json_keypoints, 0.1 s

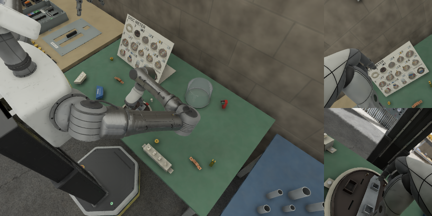R 367 -79 74, -3 0 -100, -100 6 3, 54, tips 11 2 134, 16 99 135, 7 47 80, -11 43 71. L 438 216 531, 0 0 -100, -100 0 0, 74, tips 9 10 133, 17 -112 134, 7 -48 86, -12 -44 82. Base. Camera 28 -598 1044, 40 36 -84, 68 -73 1
{"right": {"points": [370.1, -79.2, 194.0, 403.9, -81.6, 73.0, 329.8, -76.9, 75.0], "thumb": [10.7, 2.4, 133.6], "index": [16.4, 99.1, 135.4], "middle": [6.9, 46.7, 80.2], "ring": [-10.8, 43.4, 70.9]}, "left": {"points": [438.6, 216.0, 651.0, 391.2, 215.9, 531.1, 485.5, 216.0, 530.9], "thumb": [8.7, 10.1, 133.0], "index": [17.0, -112.4, 134.3], "middle": [6.6, -48.4, 85.8], "ring": [-11.6, -44.2, 81.9]}, "base": [0.0, 0.0, 0.000]}

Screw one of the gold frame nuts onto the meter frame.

{"right": {"points": [370.2, -79.2, 193.9, 404.1, -81.6, 73.0, 329.7, -76.9, 75.0], "thumb": [10.7, 2.3, 133.6], "index": [16.4, 99.3, 135.4], "middle": [6.9, 47.1, 80.0], "ring": [-10.8, 43.5, 70.3]}, "left": {"points": [438.8, 215.8, 650.9, 392.2, 215.9, 531.0, 485.0, 215.9, 530.9], "thumb": [8.8, 10.0, 133.1], "index": [16.2, -112.1, 134.4], "middle": [6.5, -46.7, 80.3], "ring": [-10.3, -42.6, 73.4]}}
